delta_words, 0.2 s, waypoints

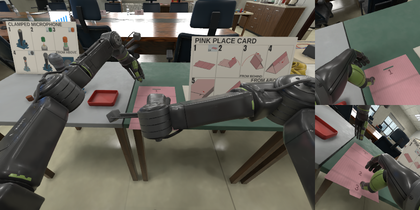R -12 355 347, 2 94 34, 4 -34 94, 43, tips 15 18 124, 21 76 125, 4 76 125, -12 77 122, -28 78 109. L -85 348 601, 43 85 -30, -4 -32 -95, 46, tips 15 -16 124, 21 -77 126, 4 -78 125, -12 -78 122, -27 -80 109. Base. Camera 1186, 0 67 75, 100 0 0

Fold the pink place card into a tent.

R right 1 up 1 near 1 close 1t500500500i500500500m500500500r500500500l500500500 L right 1 up 1 near 1 close 1t500500500i500500500m500500500r500500500l500499501 B500500500
